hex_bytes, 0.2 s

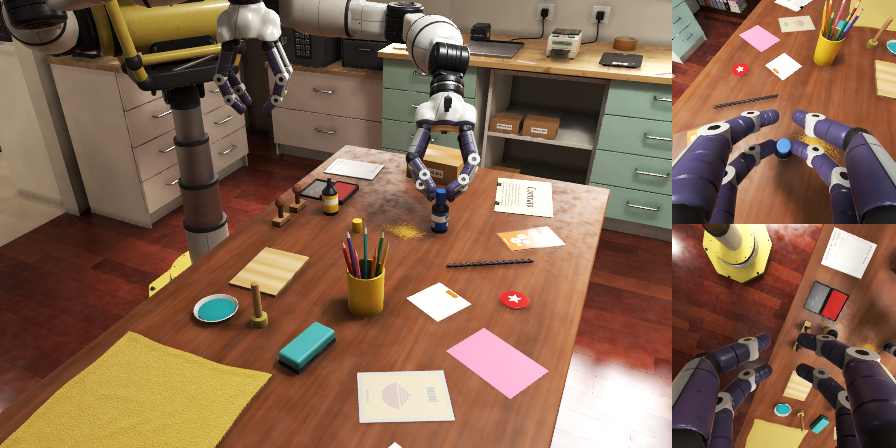R -214 440 1392, 0 100 0, 100 0 -9, 42, tips 29 -34 234, 29 34 234, -29 34 234, -29 -34 234. L 235 616 1219, -11 74 -66, -99 0 17, 19, tips 29 24 233, 29 -20 232, -29 -24 233, -29 24 233. Camera 739, -2 50 87, 100 3 0

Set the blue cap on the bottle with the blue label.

8007FF800800800800CAB8008008008008008008008008008008008007F67E97F8800800800FFF80071079F8009417758009367748006C3773
